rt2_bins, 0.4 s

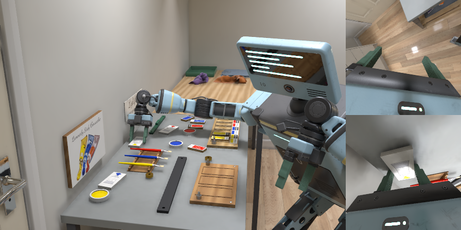R 529 -631 16, 32 36 -87, -75 67 0, 55. L 448 257 174, 40 1 -92, -90 -17 -40, 110. Base. Camera 1125 873 644, -44 -85 -30, -88 47 -1

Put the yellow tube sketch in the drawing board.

0 130 152 177 112 120 142 141 128 128 128 128 128 128 0 128 128 128
